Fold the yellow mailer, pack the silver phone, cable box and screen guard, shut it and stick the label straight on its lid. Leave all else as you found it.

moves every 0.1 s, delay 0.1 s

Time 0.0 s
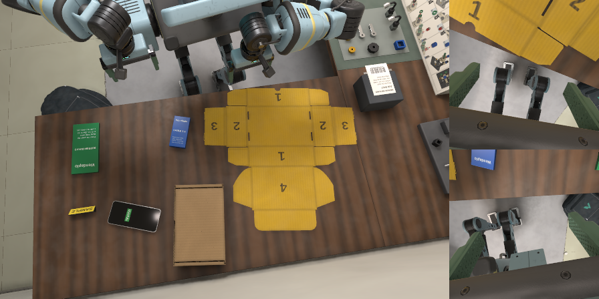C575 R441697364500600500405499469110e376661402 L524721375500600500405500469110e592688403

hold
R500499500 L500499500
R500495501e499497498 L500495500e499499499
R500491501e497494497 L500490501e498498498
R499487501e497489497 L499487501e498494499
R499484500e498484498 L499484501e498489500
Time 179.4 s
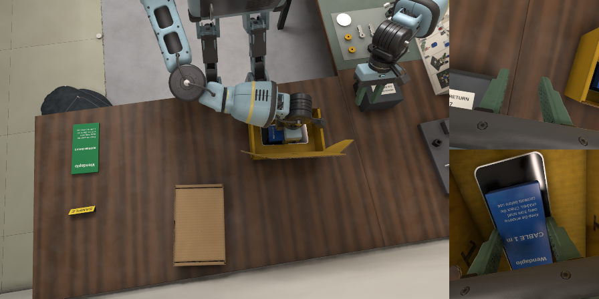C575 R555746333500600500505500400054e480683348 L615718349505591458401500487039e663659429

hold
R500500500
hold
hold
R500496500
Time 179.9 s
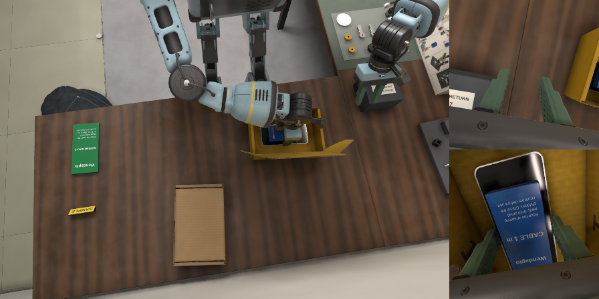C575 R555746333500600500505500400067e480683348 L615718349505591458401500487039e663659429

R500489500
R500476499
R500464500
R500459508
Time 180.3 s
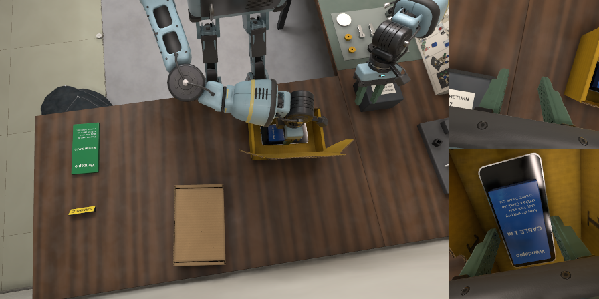C575 R555741333500600500505500400067e479681347 L615718349505591458401500487039e663659429

R499461520
R492469527501503500500
R481478527501505501507e482496494
R465488517501509501500e467500493
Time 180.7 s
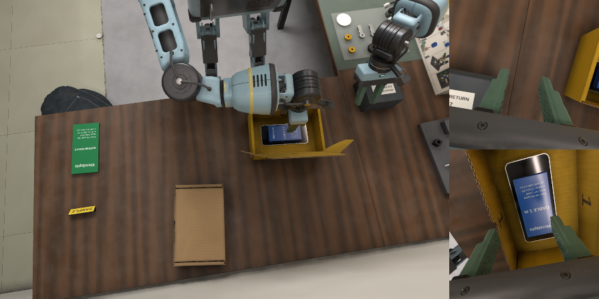C575 R553725340501600499504499400067e476676344 L615718349505591458401500487039e663659429

R450496502500513500508
R440501493501516500500
R435502490501517501505
R435503489501517501500
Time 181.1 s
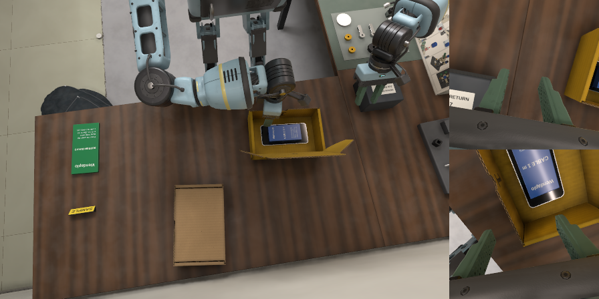C575 R534722343501600499486500401079e457678342 L615718349505591458401500487039e663659429

R435503489500517500506
R435502489500517500500e437496515
R435502489501517501505e439492519
R435502489501517501500e442491524
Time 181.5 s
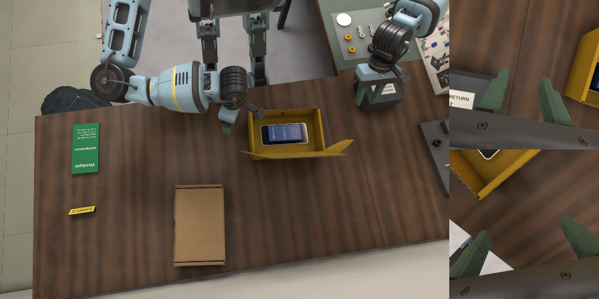C575 R506722339501600499461500408090e429678347 L615718349505591458401500487039e663659429

R436502489500517501505e444490528
R436502489500517501500e447488532
R435502489500517500500e451485535
R435501489500517500500e455483537
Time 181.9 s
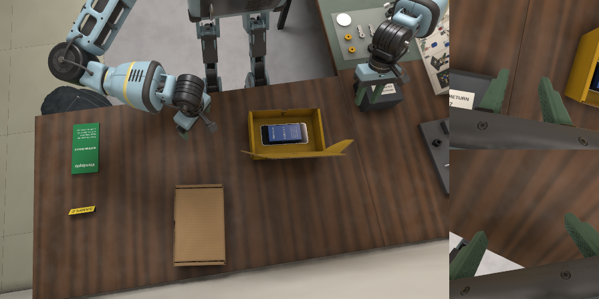C575 R478723334500600500439500421100e405674359 L615718349505591458401500487039e663659429

R435502489500517501503e461482537
R435501489500517501500e467480536
R435502489500517500500
R436502490500516500500
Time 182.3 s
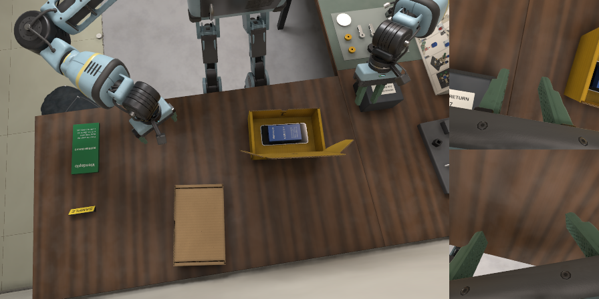C575 R449724330500600500421500439103e387666375 L615718349505591458401500487039e663659429

R436502490500516501507
R436501489500517501500
R435501490500517500500
R435502490499517500500
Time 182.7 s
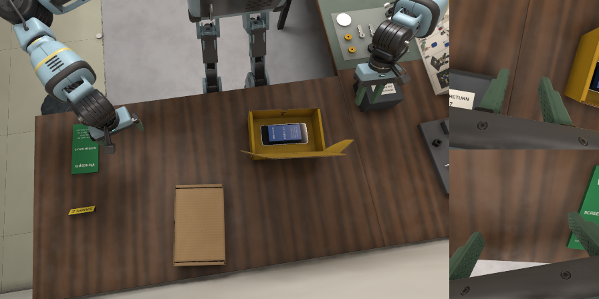C575 R422725325500600501408500461110e379658388 L615718350505591458401500487039e663659429

R436502490499517501500
R445507491500515501500
R456514493500511501500
R471524496500507501500
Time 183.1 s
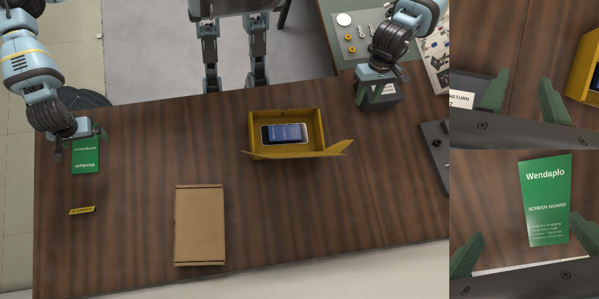C575 R395726321500600500401500485110e377655394 L615718350505591458401500487039e663659429

R485532498500504501500
R495535499
R499531500
R500520501
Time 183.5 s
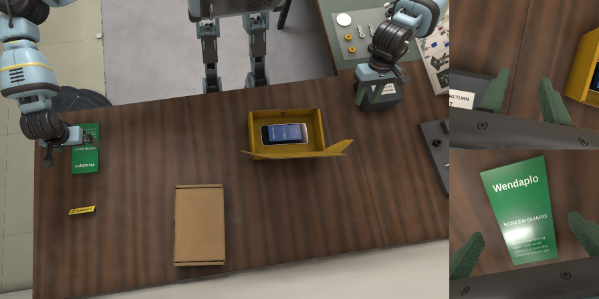C575 R387738320500600500400500492110e378659392 L615718349505591458401500487039e663659429

hold
hold
hold
hold
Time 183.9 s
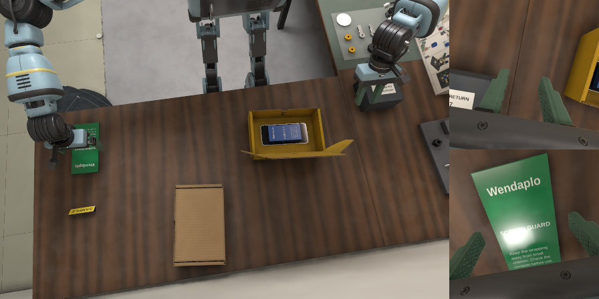C575 R387744320499600500400499492110e378661391 L615718349505591458401500487039e663659429

R500501499
R500503499500501499500e501498497
R500504499
R500504498
R500506499
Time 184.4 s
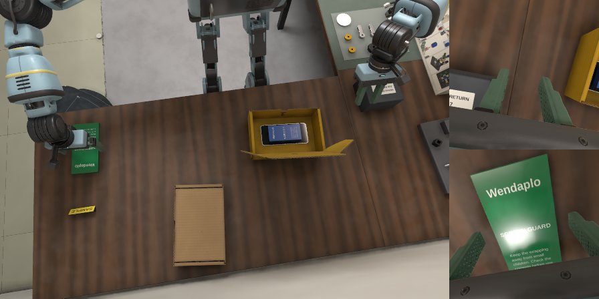C575 R387744319500600500400500493110e379660390 L615718349505591458401500487039e663659429

R500506499
R500505500
R500505500
R500505500
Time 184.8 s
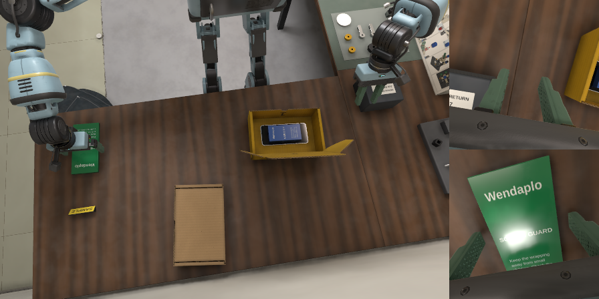C575 R387747319500600500400500493110e379661389 L615718349505591458401500487039e663659429

R500505500
R500505500
R500506500
R500506501
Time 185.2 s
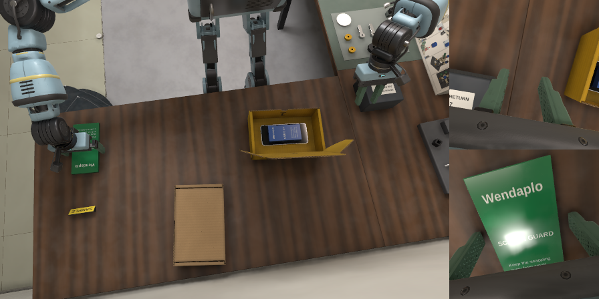C575 R387749319500600500400500493110e380662389 L615718349505591458401500487039e663659429

R500505501
R500500500
hold
hold
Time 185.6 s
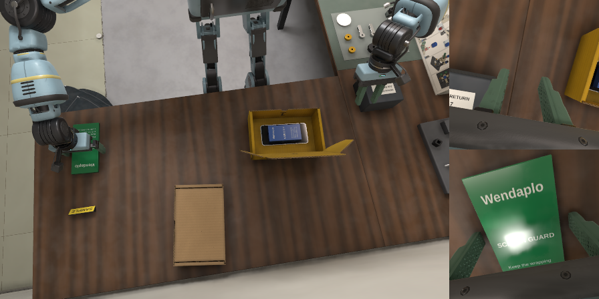C575 R387750319500600500400500493110e380663388 L615718350505591458401500487039e663659429

hold
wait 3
R500499500500500500497
hold
R500499500500500500497
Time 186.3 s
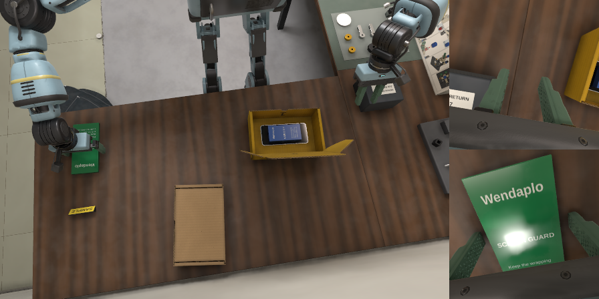C575 R387750319500600500400500493107e380663389 L615718349505591458401500487039e663659429

hold
R500500500500500500497
hold
R500500500500500500497
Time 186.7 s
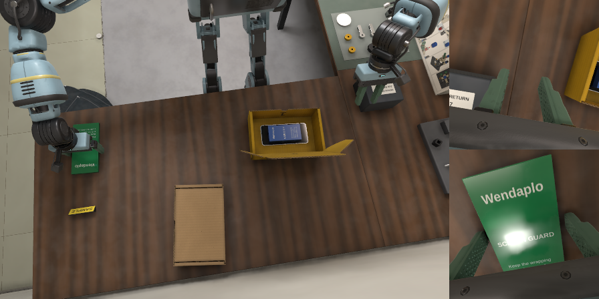C575 R387749319500600500400500493101e380663389 L615718349505591458401500487039e663659429

hold
R500500500500500500497
hold
R500500500500500500497
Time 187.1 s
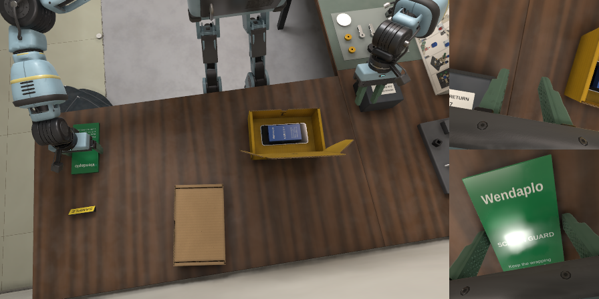C575 R387749319500600500400500493095e380663389 L615718349505591458401500487039e663659429

hold
R500500500500500500497
hold
R500500500500500500497
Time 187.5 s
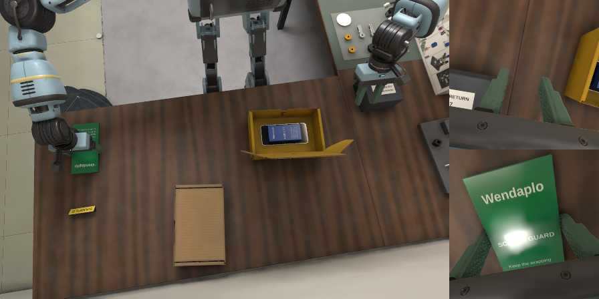C575 R387749319500600500400500493089e380663389 L615718349505591458401500487039e663659429

hold
hold
R500500500500500500497
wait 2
R500495500 L504500501
R500488500 L507500501
